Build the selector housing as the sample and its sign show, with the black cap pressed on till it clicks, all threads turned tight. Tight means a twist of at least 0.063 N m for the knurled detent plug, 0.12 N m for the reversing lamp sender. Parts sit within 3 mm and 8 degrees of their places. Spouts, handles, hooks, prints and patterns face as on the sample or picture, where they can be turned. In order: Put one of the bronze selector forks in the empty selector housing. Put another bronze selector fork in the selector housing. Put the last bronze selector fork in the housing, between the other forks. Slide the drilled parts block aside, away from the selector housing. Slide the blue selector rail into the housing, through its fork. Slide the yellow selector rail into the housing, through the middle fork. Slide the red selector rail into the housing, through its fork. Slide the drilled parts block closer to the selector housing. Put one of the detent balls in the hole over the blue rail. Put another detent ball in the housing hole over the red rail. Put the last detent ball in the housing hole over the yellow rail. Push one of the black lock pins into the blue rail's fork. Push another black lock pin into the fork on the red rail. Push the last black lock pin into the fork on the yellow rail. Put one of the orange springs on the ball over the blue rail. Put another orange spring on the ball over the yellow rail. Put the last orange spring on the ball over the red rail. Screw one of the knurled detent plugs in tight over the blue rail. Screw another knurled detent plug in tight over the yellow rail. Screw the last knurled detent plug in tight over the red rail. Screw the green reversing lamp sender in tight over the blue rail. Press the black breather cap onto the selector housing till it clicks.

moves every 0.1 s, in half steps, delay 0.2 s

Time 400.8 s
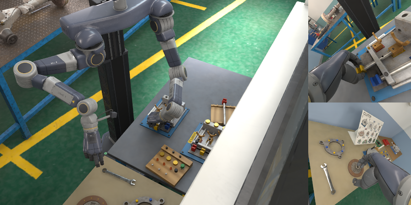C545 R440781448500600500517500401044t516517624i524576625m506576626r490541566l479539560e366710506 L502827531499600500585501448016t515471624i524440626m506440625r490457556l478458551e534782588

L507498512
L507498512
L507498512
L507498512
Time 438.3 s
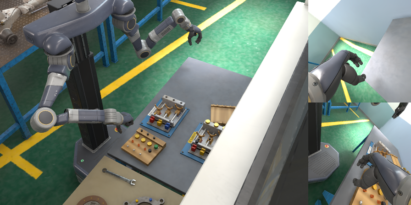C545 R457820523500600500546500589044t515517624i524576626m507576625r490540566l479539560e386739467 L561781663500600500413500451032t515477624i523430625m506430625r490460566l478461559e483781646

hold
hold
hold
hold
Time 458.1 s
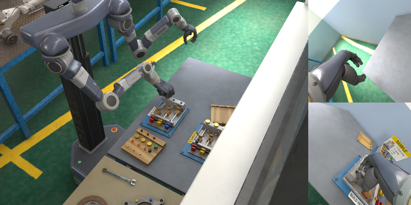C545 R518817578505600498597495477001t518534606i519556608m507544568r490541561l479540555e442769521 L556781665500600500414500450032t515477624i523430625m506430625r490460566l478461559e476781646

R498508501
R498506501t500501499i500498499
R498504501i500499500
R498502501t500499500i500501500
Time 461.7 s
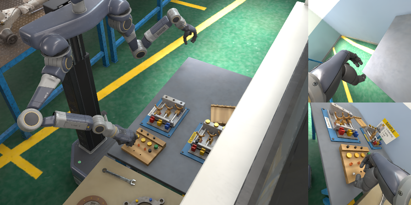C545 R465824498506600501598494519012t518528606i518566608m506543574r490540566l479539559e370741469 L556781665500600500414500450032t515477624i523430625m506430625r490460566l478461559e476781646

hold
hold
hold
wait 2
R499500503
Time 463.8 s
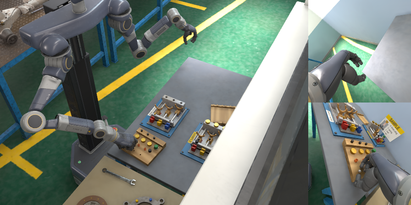C545 R464833499505600501598495519012t518528606i518566608m506543574r490540566l479539559e371747471 L556781665500600500414500450032t515477624i523430625m506430625r490460566l478461559e476781646

Rt500505500i500495500
Ri501495500
R498500501i501495500
Ri501495500
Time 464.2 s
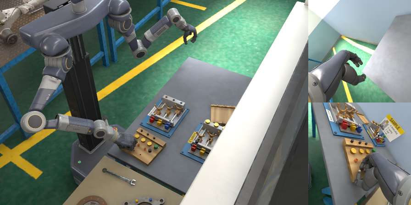C545 R465833499505600500598495519007t518531606i518563608m506543574r490540566l479539559e371747471 L556781665500600500414500450032t515477624i523430625m506430625r490460566l478461559e476781646

Rt500501500i500495500
Rt500503500i500495500
Ri500499500
Rt500500499i500499499
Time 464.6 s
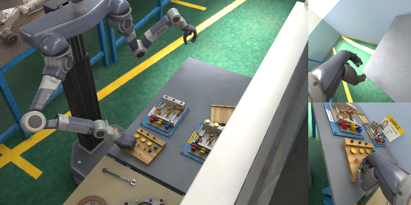C545 R465833499505600500598495519002t518533606i519557608m506543574r490540566l479539559e371747471 L556781665500600500414500450032t515477624i523430625m506430625r490460566l478461559e476781646

Rt500502499i500497498m500500498r500501498l500500498
R498498501m500500497r500500497
R498488501i501496498m500500497r500500497l501500497
R498476501m500500497r500500497
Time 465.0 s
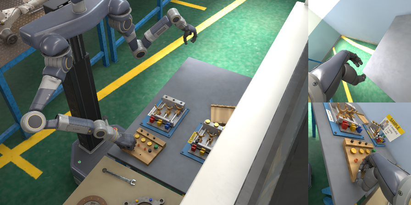C545 R465833499505600500598495519001t517534606i519556608m506543573r490540565l479539558e371747471 L556781665500600500414500450032t515477624i523430625m506430625r490460566l478461559e476781646

R501462504t501503499i501497499m500500497r500500497l501501498
R505452509m500500497l500501498
R519448523t500503498i500497499m500500497r500501498
R534454540
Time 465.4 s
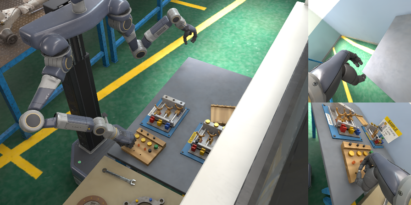C545 R465827499505600500598495519001t518534607i519556608m506544569r490540561l479540555e370745470 L556781665500600500414500450032t515477624i523430625m506430625r490460566l478461559e476781646

R550464560
R559474572
R563484577e575556519
R566490578e586552523
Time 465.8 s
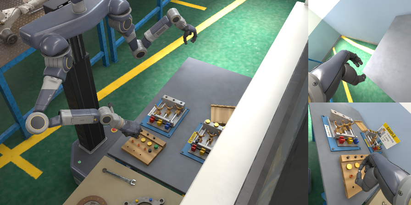C545 R474818509505600501598495519000t517534606i519556608m506544566r490541560l479540554e374749471 L556781665500600500414500450032t515477624i523430625m506430625r490460566l478461559e476781646

R566492578
R566494578
R566494578
R564494579e591522538
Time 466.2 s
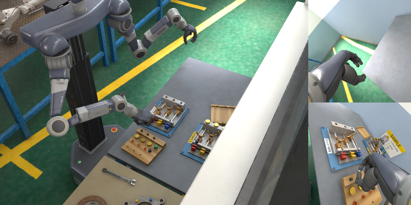C545 R489815526505600500598495519000t517534606i519556608m506544566r490541560l479540554e392761476 L556781665500600500414500450032t515477624i523430625m506430625r490460566l478461559e476781646

R563494577e593510537
R565494576e593504542
R566494578e590496547
R566494578e589488550
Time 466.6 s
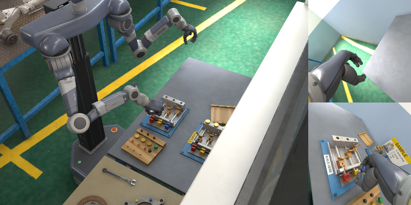C545 R503815543505600500598496519000t517534606i519556608m506544566r490541560l479540554e413767485 L556781665500600500414500450032t515477624i523430625m506430625r490460566l478461559e476781646

R566496578e586482553
R565498576e581480557
R560502569e569480559
R551506562e556480558
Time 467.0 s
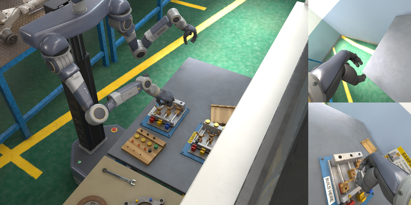C545 R518814560504600500598496519000t517534606i519556608m506544566r490541560l479540554e433764496 L556781665500600500414500450032t515477624i523430625m506430625r490460566l478461559e476781646

R533510541
R518512519
R506508504
R500502500502500499500
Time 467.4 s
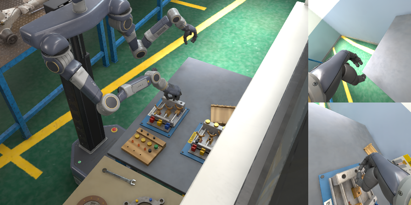C545 R528816571505600500598495519000t517534606i519556608m506544566r490541560l479540554e445761508 L557781665500600500414500450032t515477624i523430625m506430625r490460566l478461559e476781646

R498500501
hold
hold
hold
hold
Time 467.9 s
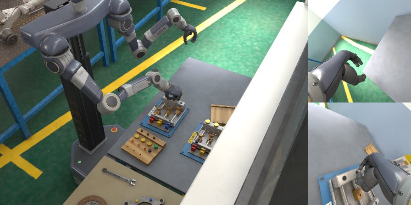C545 R529817572505600501598495519000t517534606i519556608m506544566r490541560l479540554e446761509 L556781665500600500414500450032t515477624i523430625m506430625r490460566l478461559e475781646

hold
R497498497
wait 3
R498502501
R498506501
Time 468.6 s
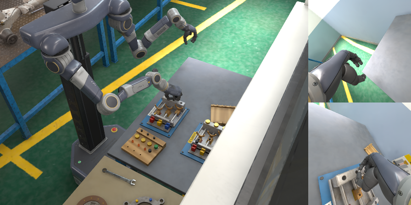C545 R529817572505600501598495519000t517534606i519556608m506544566r490541560l479540554e445761509 L556781665500600500414500450032t515477624i523430625m506430625r490460566l478461559e475781646

R496508500
R496506500t501502499i501498499r500501499l500500499
R497504499t500501500i500499500r500500499l500500499
Rt500499500i500501500r500499500l500500501
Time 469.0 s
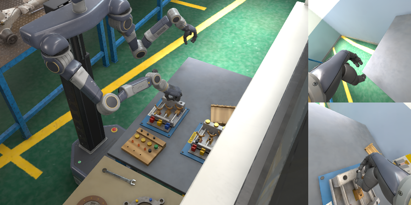C545 R528819572505600501598495519000t517534606i519556608m506544566r490541560l479540554e445761509 L556781665500600500414500450032t515477624i523430625m506430625r490460566l478461559e476781646

Rt500498500i500502500r500500501l500500501
Rt500496500i500503499
Rt500495500i499504500
Ri499507500m500500504r500500502l500500502
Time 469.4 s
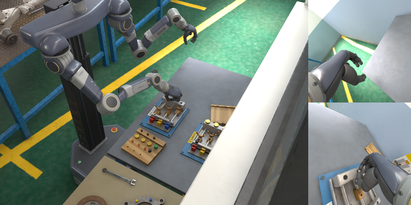C545 R529819572505600501598495519003t518533606i519558608m506544566r490541560l478540554e445761510 L556781665500600500414500450032t515477624i523430625m506430625r490460566l478461559e476781646

Rt500499500m500500506r500498503l501499503
R497500499m500500506r500498503
Rr500499503l501499503
R497496499m500500502l500500502
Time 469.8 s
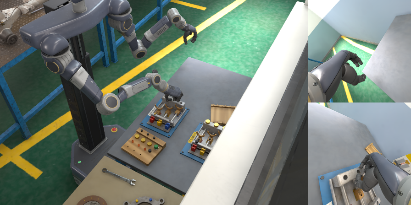C545 R529819572505600501598495519011t518529606i518565608m506543572r490540563l479539557e445761510 L556781665500600500414500450032t515477624i523430625m506430625r490460566l478461559e476781646

R498484501
R498468501r500501501
R497442499
R496418500e517472483
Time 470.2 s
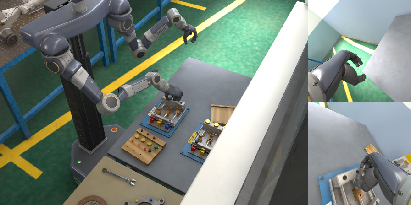C545 R529817572505600501598495519011t518529606i518565608m506543574r490540565l479539559e445761509 L556781665500600500414500450032t515477624i523430625m506430625r490460566l478461559e475781646

R494412496500502500500e516468481
R487420488500504500500e510474481
R470434471500510500500e493486471
R451448450500516500500
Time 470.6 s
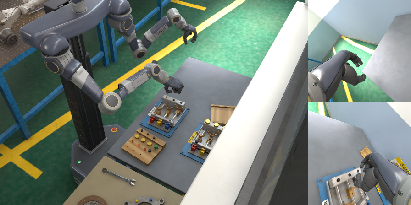C545 R528799571505600501598495517011t518529606i518565608m506543574r490540566l479539559e448755505 L556781665500600500414500450032t515477624i523430625m506430625r490460566l478461559e476781646

R439462433501522502500
R429476424499526503500
R425484419499528503500e440522454
R423490420501528502500e436520456
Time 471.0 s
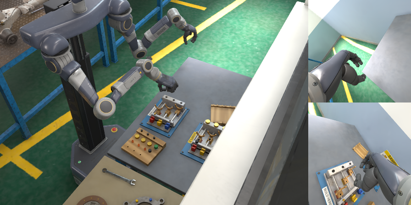C545 R515790557505600500600495501011t518529606i518565608m506543574r490540566l479539559e439758495 L556781665500600500414500450032t515477624i523430625m506430625r490460566l478461559e476781646

R423492420499528503500e430522462
R424492418499528503500e426522468
R424492418499528503500e423520471
R423494420499528503500e420518475
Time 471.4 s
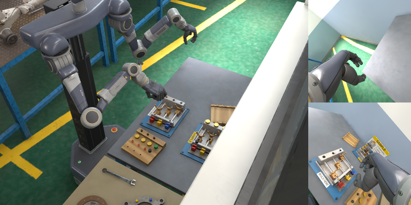C545 R501788542505600500598495483011t518529606i518565608m506543574r490540566l479539559e428762488 L556781665500600500414500450032t515477624i523430625m506430625r490460566l478461559e476781646

R423492420499528503500e415516479
R422492418501528502500e413512484
R424494418501528502500e410510487
R424494418499528503500e407504492
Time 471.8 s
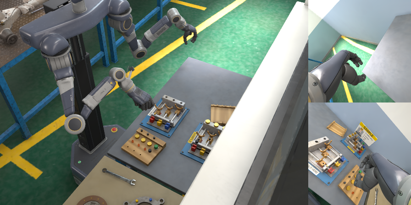C545 R485786524504600499593496463011t518529606i518565608m506543574r490540566l479539559e410766483 L556781665500600500414500450032t515477624i523430625m506430625r490460566l478461559e476781646

R424492418499528503500e406500499
R425490419501528502500e403496504
R423492420501528502500e404492511
R423492420501528502500e404488517
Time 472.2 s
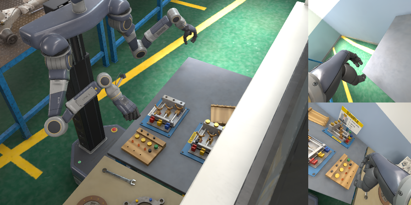C545 R467784504503600499581497442011t518529606i518565608m506543574r490540566l479539559e383767482 L556781665500600500414500450032t515477624i523430625m506430625r490460566l478461559e476781646

R425490419501528502500e408486522
R425490419500528500500e413484529
R425492419498528501500e419484535
R425492419499528503500e429482538
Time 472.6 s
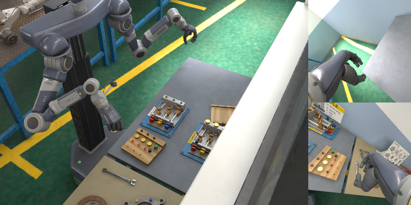C545 R450782486502600499567498426011t518529606i518565608m506543574r490540566l479539559e362764487 L556781665500600500414500450032t515477624i523430625m506430625r490460566l478461559e476781646

R425490419501528502500e438482539
R424490418500528500500e446486538
R425490419500528500500e455488534
R425490419501528502500e464486529
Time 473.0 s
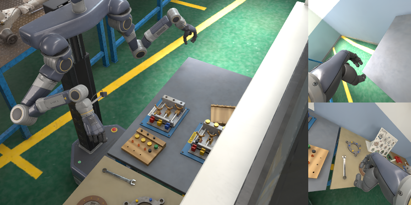C545 R434780468501600499550498413011t518529606i518565608m506543574r490540566l479539559e348760496 L556781665500600500414500450032t515477624i523430625m506430625r490460566l478461559e476781646

R425492419501526502500e471486524
R425492421500526500500e477486517
R425492421500528500500e481488512
R425494421500528500500
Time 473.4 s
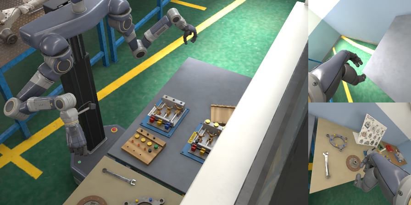C545 R420779453500600500534500406011t518529606i518565608m506543574r490540566l479539559e342758500 L556781665500600500414500450032t515477624i523430625m506430625r490460566l478461559e476781646

R429500424500526500500
R437506434500524500500e503506503
R458510456498516501500e510516505
R479514478498508501500e514520508
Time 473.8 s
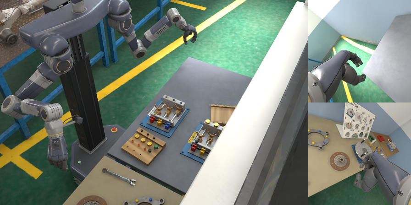C545 R404778436500600500514500401011t518529606i518565608m506543574r490540566l479539559e339756502 L556781665500600500414500450032t515477624i523430625m506430625r490460566l478461559e476781646

R491510493e509514507
R495504498
R498500501500502500500
hold
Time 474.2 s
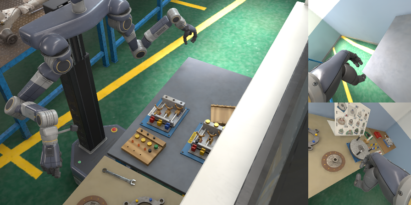C545 R400780431500600500509500400011t518529606i518565608m506543574r490540566l479539559e341759504 L556781665500600500414500450032t515477624i523430625m506430625r490460566l478461559e476781646

hold
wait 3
R499500503
R500500504
hold
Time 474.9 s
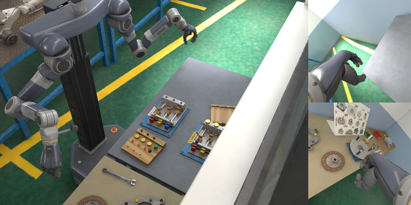C545 R400781431500600500508500400011t518529606i518565608m506543574r490540566l479539559e341759503 L556781665500600500414500450032t515477624i523430625m506430625r490460566l478461559e476781646

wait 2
Lt500501500i500498500
Lt500508502i499490502m499509494
Lt499521502i496477502m499522478
Lt500529499i494473499m500525459
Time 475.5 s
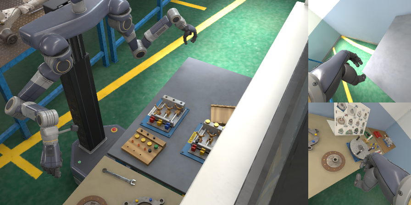C545 R400781431500600500508500400011t518529606i518565608m506543574r490540566l479539559e341759504 L556781665500600500414500450034t515478624i523428626m506430625r490460566l478461559e476781646

Lt500526497i494477496m500516461
Lm501502477
Li497495498m501501491
Li499499499m501500495
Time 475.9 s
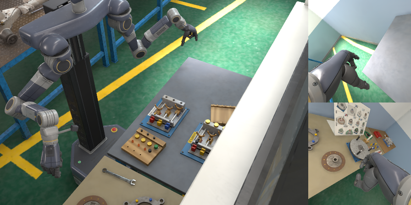C545 R400781431500600500508500400011t518529606i518565608m506543574r490540566l479539559e341759504 L556781665500600500414500450066t515508624i517397625m505457581r490460566l478461559e476781646

hold
Li500499500
hold
hold
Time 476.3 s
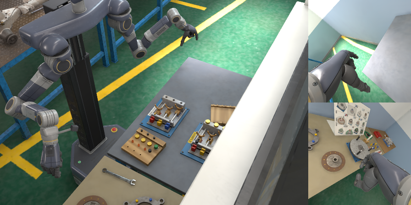C545 R400781431500600500508500400011t518529606i518565608m506543574r490540566l479539559e341759504 L556781665500600500414500450072t515512623i515395623m507457575r490460566l478461559e476781646

L498498501t500498501i500501501
L495492493500502500500t500486502i500509502
L488486481500504500500t500483502i500511502
L478488453500510500500t500487500i500515501
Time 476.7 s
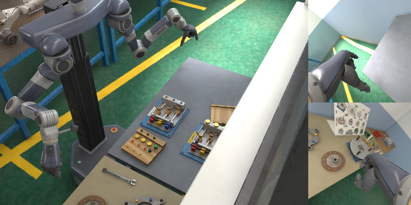C545 R400781431500600500508500400011t518529606i518565608m506543574r490540566l479539559e341759504 L556781665500600500414500450070t515511623i515395624m507457574r490460566l478461559e476781646

L466494427500516500500t500491499i500512500
L459502413500518500500t500490500i500510500
L456508406500520500500t500486500i500511500
L454514402500520500500t500487500i500511500
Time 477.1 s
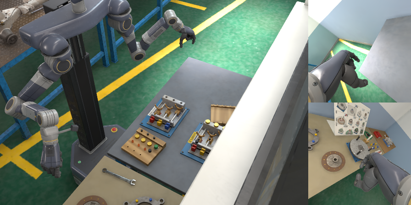C545 R400781431500600500508500400011t518529606i518565608m506543574r490540566l479539559e341759504 L551779653500600500409500458043t515493624i515413626m507457574r490460566l478461559e474783643

L455516404501520502500t500490500i500511500e460516457
L457516403501520502500t500492500i500512500
L457516403498520501500t500502500i500502500
L455516404498522501500t501494498i501508498m500500499r500500499l501500499
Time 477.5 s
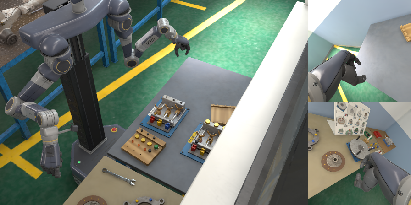C545 R400781431500600500508500400011t518529606i518565608m506543574r490540566l479539559e341759504 L541782631500600502404500472022t515478625i515427626m507457574r490460566l478461559e466787633

L456514406500522500500t500496500i499504500m499500500r500500501l501500500
L458514405500520500500t500496500i499504500r500500501
L457516403500520500500t500501501i500498501r500500501l500500501
L455518404501520502500t500494499i501507498m500500499r500500499l500500499
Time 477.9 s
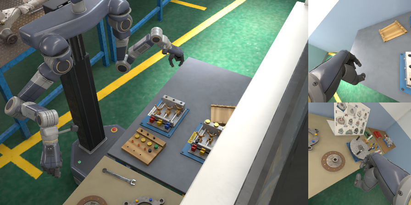C545 R400781431500600500508500400011t518529606i518565608m506543574r490540566l479539559e341759504 L532785609500600502401501487013t515473624i515434625m506457574r490460566l479461559e455789622

L456516406500520500500t500499500i500501500m500500501r500500499l500501500
L456516406500520500500t500496499i500505499m501500500l500500499e476496494
L458516405498520501500t500502501i499497501m500500501l500500501
L458514405498520501500
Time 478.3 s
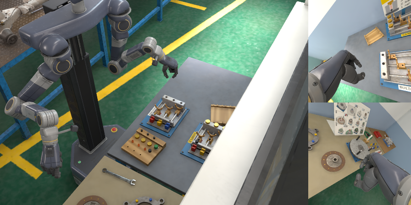C545 R400781431500600500508500400011t518529606i518565608m506543574r490540566l479539559e341759504 L522789588500600502400500502009t515471624i516436625m506457574r490460566l479461559e446789618

L457514403500522500500
L458516405500522500500
L457518407501520502500
L457516407499520503500
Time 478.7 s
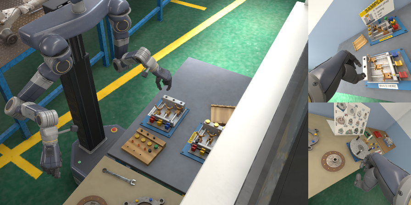C545 R400781431500600500508500400011t518529606i518565608m506543574r490540566l479539559e341759504 L513792566501600503402501518012t515473625i515434626m506457575r490460566l479461560e452789622

L457514403498520501500
L457514403498520501500
L455516404500522500500e563474435
R499498503 L458520405500522500500e550474434
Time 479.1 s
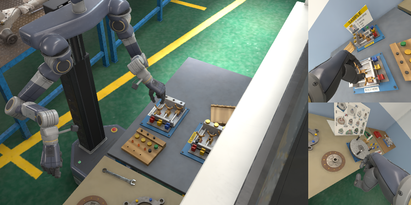C545 R400781431500600500508500400011t518529606i518565608m506543574r490540566l479539559e341760504 L503796545502600503406500533012t515473625i515434626m506457575r490460566l479461560e479786621

L459526409498520501500e531478435
L463538420499516503500e514484448
L470548437499514503500e503490463
L483560461498510501500e494500489
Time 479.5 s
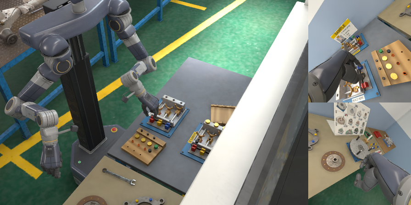C545 R400781431500600500508500400011t518529606i518565608m506543574r490540566l479539559e341760504 L493803522502600504412500548012t515473625i515434626m506457575r490460566l479461560e490780603

L494566483
L499552498
L500534504
L501518504
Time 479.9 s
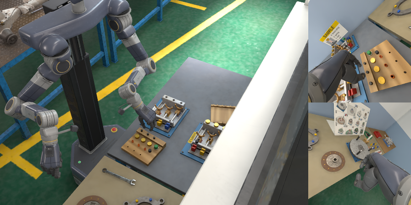C545 R400781431500600500508500400011t518529606i518565608m506543574r490540566l479539559e341759504 L491814516502600504414500552012t515473625i515434626m506457575r490460566l479461560e489780602

L499508503
hold
hold
hold
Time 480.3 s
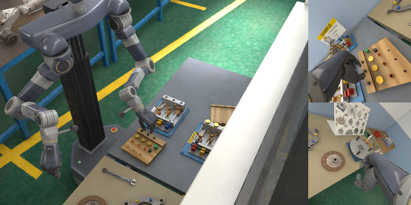C545 R400781431500600500508500400011t518529606i518565608m506543574r490540566l479539559e341759504 L491818516502600503414500552012t515473625i515434626m506457575r490460566l479461560e487781604

hold
hold
L501498504
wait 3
L501506504
L501514504
